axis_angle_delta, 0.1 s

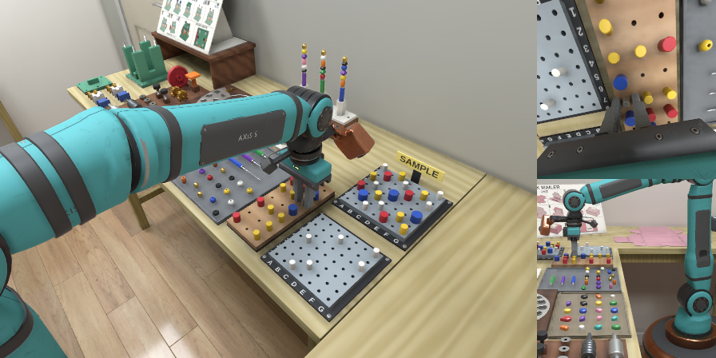R 610 133 18, 0 0 -100, -8 100 0, 21. Camera 232 -296 565, 42 64 -65, 80 -59 -6

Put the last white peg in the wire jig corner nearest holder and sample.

position: 0.0 0.0 0.0; gripper: 0.0
